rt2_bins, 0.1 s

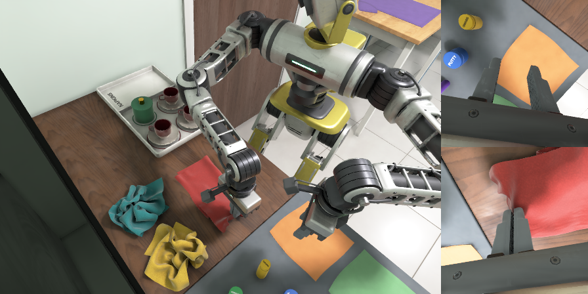R 471 59 38, 0 1 -100, -24 -97 -1, 2. L 456 223 153, 4 -17 -99, -98 -19 0, 36. Base. Camera 813 236 750, -53 -38 -76, -63 78 5

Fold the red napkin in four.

0 128 129 124 126 128 128 253 128 128 128 128 128 128 172 128 128 128
